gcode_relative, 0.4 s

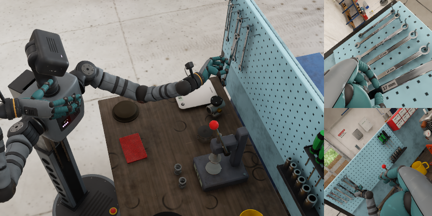R 258 -94 636, 6 98 -18, 100 -7 -4, 96, tips 15 -12 123, 21 106 124, 4 106 125, -13 107 122, -28 104 102. L 603 474 428, 87 49 6, 49 -87 4, 3, tips 17 -34 107, 19 -58 108, 7 -45 62, -10 -43 56, -22 -42 51. Camera 921 -593 1481, -33 54 -77, 86 50 -2

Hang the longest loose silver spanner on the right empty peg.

T2 G91 G1 X3.7 Y4.2 Z-0.6 A0.0 B0.0 C0.0 S0.0
T2 M100 (thumb) 1.3 0.4 0.5
